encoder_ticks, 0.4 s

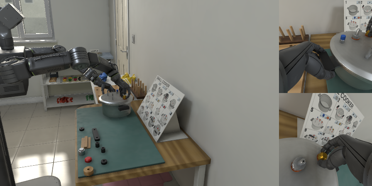R joints 102 11 -124 66 77 -75 109, 659 -135 136, 0 0 -100, 65 -76 0, 22, tips 14 21 105, 21 56 106, 6 56 106, -8 34 50, -18 33 45. L joints 90 35 -117 89 44 -16 108, 611 53 91, 0 -64 -77, -100 -1 1, 61, tips 13 -10 105, 18 -83 105, 4 -85 106, -11 -78 102, -23 -79 90. Torso joints 712. Base. Camera 185 -1386 624, 40 86 -33, 91 -42 0
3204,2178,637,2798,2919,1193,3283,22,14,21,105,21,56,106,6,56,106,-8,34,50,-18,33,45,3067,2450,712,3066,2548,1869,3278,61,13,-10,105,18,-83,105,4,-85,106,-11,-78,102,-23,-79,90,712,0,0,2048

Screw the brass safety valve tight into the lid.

3231,2363,646,2946,2910,1584,2691,41,13,13,105,21,66,105,6,66,106,-8,34,53,-17,33,49,3067,2450,713,3065,2547,1869,3278,45,14,-22,104,17,-73,107,4,-81,106,-11,-77,102,-23,-79,90,711,0,0,2048
